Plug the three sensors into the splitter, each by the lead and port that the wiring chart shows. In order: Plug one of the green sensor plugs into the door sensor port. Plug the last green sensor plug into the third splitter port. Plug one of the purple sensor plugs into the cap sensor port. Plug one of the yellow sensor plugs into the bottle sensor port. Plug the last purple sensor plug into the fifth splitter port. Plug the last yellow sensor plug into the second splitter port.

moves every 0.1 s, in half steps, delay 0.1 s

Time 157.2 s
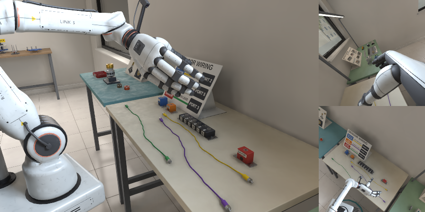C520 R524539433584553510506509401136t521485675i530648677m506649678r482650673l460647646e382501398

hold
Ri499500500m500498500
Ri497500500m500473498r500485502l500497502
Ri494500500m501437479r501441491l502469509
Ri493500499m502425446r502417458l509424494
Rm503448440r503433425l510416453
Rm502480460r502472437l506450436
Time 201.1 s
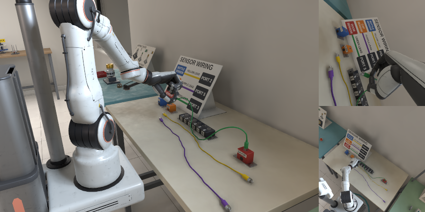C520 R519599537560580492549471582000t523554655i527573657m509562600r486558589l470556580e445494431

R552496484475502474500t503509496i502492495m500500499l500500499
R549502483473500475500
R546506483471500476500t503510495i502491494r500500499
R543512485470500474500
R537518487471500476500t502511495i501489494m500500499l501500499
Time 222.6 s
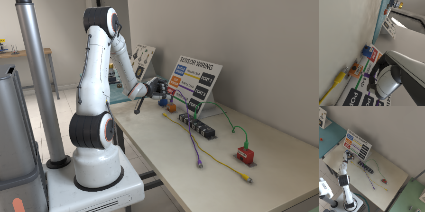C520 R514611583591534522476500597000t524554654i526574657m509562598r486558588l470557579e452504471

R501524494t502508496
R500528493t502509496i502491495
R500528493r500501499
Rt502510495i502490494m500500499
hold
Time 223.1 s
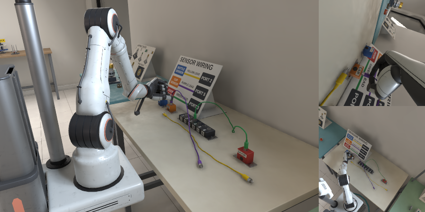C520 R514611583591533523476499597000t524554654i527574657m509562598r486558587l470557579e453504472

R500516493t502511495i502489494l500500499
R498504494
R499500496t502512494i501488493m500500499r499500499
R499498496
R499498496t502514493i502487492m500500499r500500499l500501499
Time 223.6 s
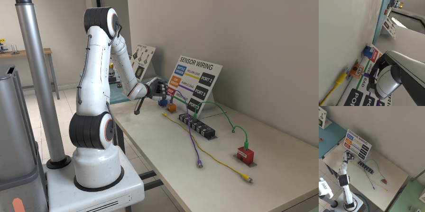C520 R514612582591534522476500597000t524555655i527574657m509562597r486559586l470557578e453504471

R501502497i503486492m500500498r500501498l500501498
Rt502515492m500501497r500501497l501501497
Ri498485490m500501497r500501497
Rt505516492i503484490
hold
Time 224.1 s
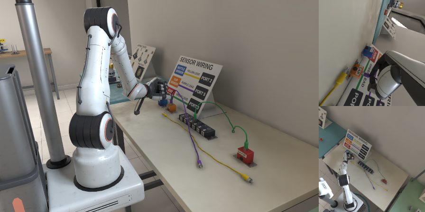C520 R514611582591534522476500597000t521555654i526574657m509563593r486559583l470558575e453504471

hold
Rt506517491i504483489
Ri504482489
Rt506518491
Rt505513493i503488491m500499502r500499502l501500502
Rt504503497i501499496m500499507r500497505l501499505
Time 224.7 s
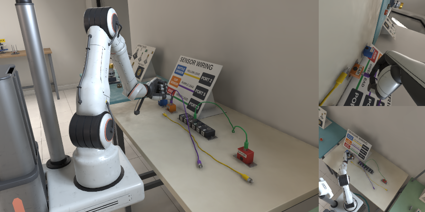C520 R514611582591534522476500597000t521555654i527574657m509563593r486560583l470558575e452504471

Rt503495500i499509499m500499505r500498509l500499504
Rt503494501i498510500m500500503
R501502497t502493502i498510502m500500503r499501505l500499502
Ri499504501r500500503l500500502
Ri500500501m500500503r500500502l500500502
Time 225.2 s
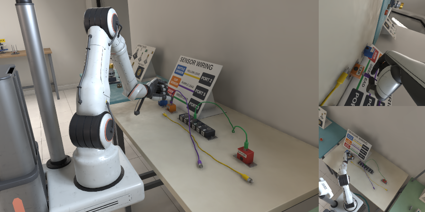C520 R514612582591534522476500597001t524550654i525585656m509562600r486557592l470557580e453504471

R498500497t502495501i500501500m500500503l500500502
R489500495t502490501i500505499m500500503l500500502
R477496492t500494500i499505499m500500503
R466486489t499498500l501499501
R462476490l501499501
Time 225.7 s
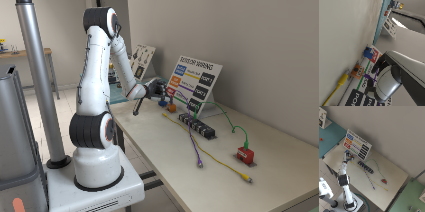C520 R511612582591534522476500597013t525541655i525590656m509562605r486557594l469556583e452504471

R469476490508510504500t499502500l501499501
R483480490516518513500
R490484492521522517500
R492482491523526516500
R490484490520526515500
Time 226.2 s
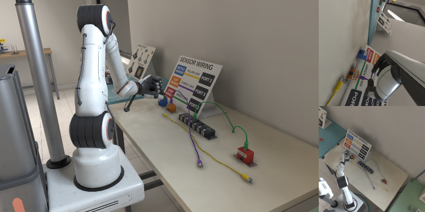C520 R505607579591539516487488599012t524543655i525591656m509562605r486557594l470555584e448502467

R489484488521528517500
R489484488523528516500
R489486488522528514500
R492486488521526512500
R495486489522526514500
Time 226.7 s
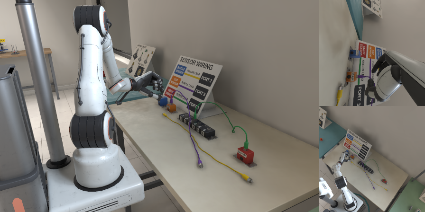C520 R502604576586551503515468594012t524543655i525591656m509562605r486557594l470555584e444502468

R495488489522526514500
R494488487522528511500
R492488488522528511500
R494488487521528512500
R495490486521528512500
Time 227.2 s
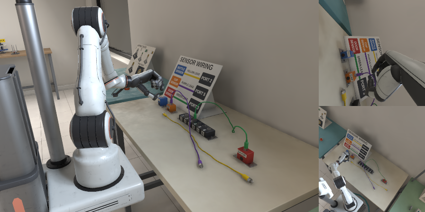C520 R499601573579562494542453577012t524543655i525591656m509562605r486557594l470555584e442503470

R495492486521528512500
R495492486521530512500
R496490488521530512500
R496492488521528512500
R496492488521528512500
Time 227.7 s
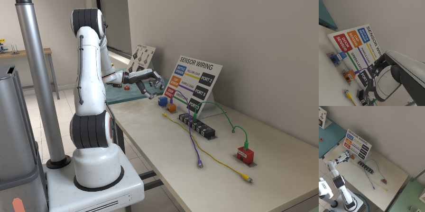C520 R497599569568573488566446552012t524543655i525591656m509562605r486557594l470555584e441504472

R496492488520530511500
R496492488520530511500
R496494488520530511500
R498494487520530511500
R499494488520530511500
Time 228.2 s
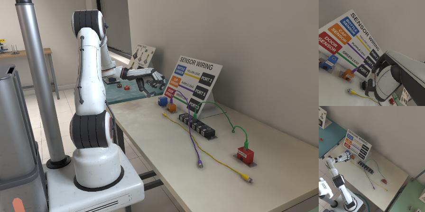C520 R496598566556582487583447520012t524543655i525591656m509562605r486557594l470555584e441506475

R499496488520530511500
R498496487518530512500
R496496488518530512500
R498494490520530511500
R498496490520530511500
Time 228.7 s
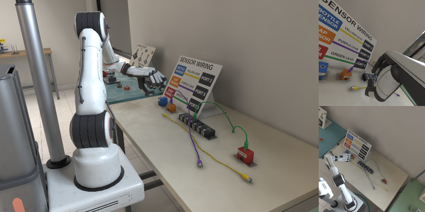C520 R494598563543590489589456486012t524543655i525591656m509562605r486557594l470555584e442507477

R499496488518530512500
R498496490517530510500
R498498490517532510500
R498498490517532510500
R500498490515532511500
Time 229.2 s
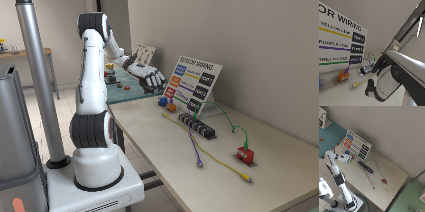C520 R493598561532595495583470453012t524543655i525591656m509562605r486557594l470555584e444508478

R499498491516532513500
R500498493517532510500
R499498491517532510500
R500500493515532511500
R500498493515532511500
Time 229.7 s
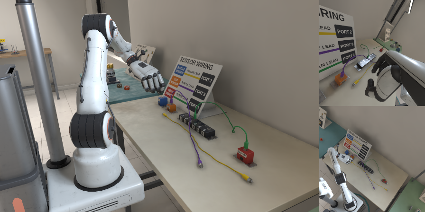C520 R492598560522598502567487427012t524543655i525591656m509562605r486557594l470555584e447509479

R500500493514532513500
R500500493512532511500
R501500497507520507500
R501500497502506503500
hold
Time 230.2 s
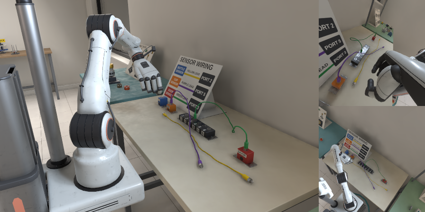C520 R492598559515599509544501410012t524543655i525591656m509562605r486557594l470555584e451510480

hold
R501498497505514504500
R501500497511528509500
R502502496512534511500
R502502496511534512500
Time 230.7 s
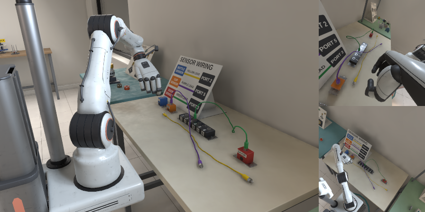C520 R491599559512599511534506406012t524543655i525591656m509562605r486557594l470555584e452510481

R502504499511534512500
R503504498511534512500
R503506498511534512500
R504506499509534513500
R506508501507534514500
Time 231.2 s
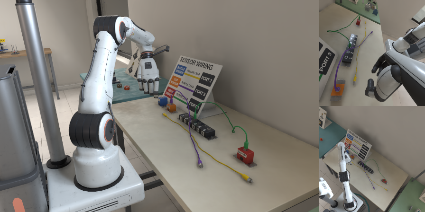C520 R492600559507598518501518402012t524543655i525591656m509562605r486557594l470555584e457511481

R507508500507534514500
R506508501507534514500
R508512502506534513500
R509514503506534513500
R509514503506534515500
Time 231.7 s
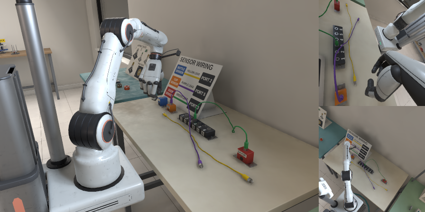C520 R493603560502598522466521408012t524543655i525591656m509562605r486557594l470555584e464513482

R511516502504534517500
R512518504504534517500
R512522504503534515500
R515524504503534515500
R517528503501534516500
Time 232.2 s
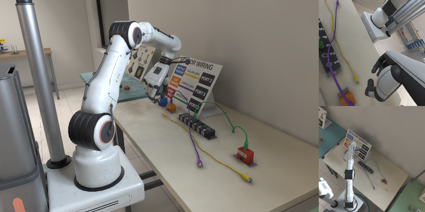C520 R496609562497597525435517426012t524543655i525591656m509562605r486557594l470555584e471516483

R517528503503532518500
R517532503503532518500
R517530503501530516500
R516526501500526514500
R513518501501520512500
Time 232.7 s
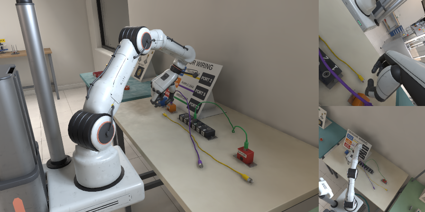C520 R500617564490596526414505450012t524543655i525591656m509562605r486557594l470555584e479521484

R507510500
hold
R498498497502500499500
R499498496
R501500494
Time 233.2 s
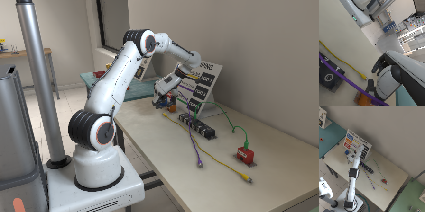C520 R502620565487595528409500458012t524543655i525591656m509562605r486557594l470555584e482523484

R504510488
R505524479
R507532478
R504532481501502502500
R503530486
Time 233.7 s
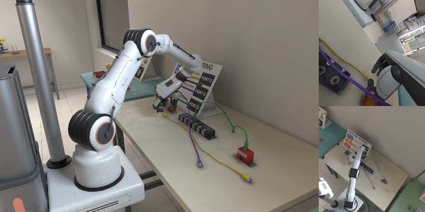C520 R503625562487595528409500458012t524543655i525591656m509562605r486557594l470555584e483523483

R500524490
R501518494
R499512496
R501508497
R501506497
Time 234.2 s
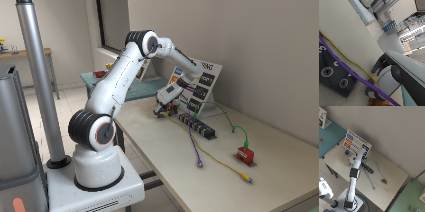C520 R503631560487595528409500459012t524543655i525590656m509562605r486557594l470555584e484524484

Ri500500501
hold
Rt500501499i500499500r500500499
Rt501503499i501497500m500500497r500500497l500501498
Rt501507497i501493498m500499495r500500496l501500496
Rt502515494i503486495r500500496l501501496
Rt503522490i504480490m500500495r500500496l501501496
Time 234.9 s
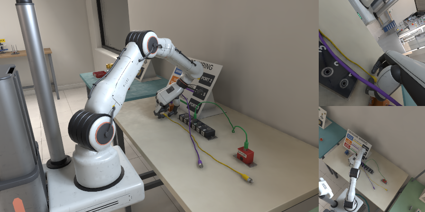C520 R503632560487595528409499459003t525549652i526585654m509561601r486557591l470556581e484524484

Rt502521491i503481491m500500495r500500496l501501497
Rt502516493i502485493m500500496r500500496l500501497
Rt500512495i499488495m500500496r500501496l500501497
Rt500511496i496490497m500500496r500501496l500501497
Rt500509497i497491497m500501497r499501497l500501497
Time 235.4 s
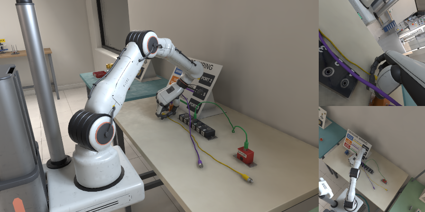C520 R504632560487595528409500459000t525558651i529578653m509561594r486558584l470558576e485524484

Rt501507498i500492498m500502499r499502499l500500499
Rt502506498i501494498m500501502r499502501l500500501
Rt502503500i501497500m500500503r500501502l501499503
Rt501500501i500499501m500500504r500499503l501499504
R498498497m500500504r500499504l501499504
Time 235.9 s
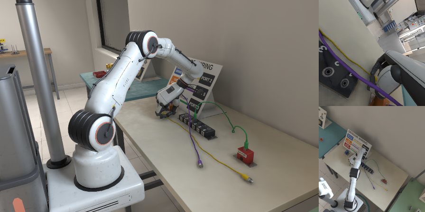C520 R503632560487595528409500459000t524557653i527577654m509562595r486559584l470558576e484524484

R498492497t501501500m500500504
R497480499
R496468498501500497500t501503499i500498499m500500502r500499501l500500501
R486466497498494494500t501504499i500497499m499500500
R472470498495488489500m500500499r500500499l500500499
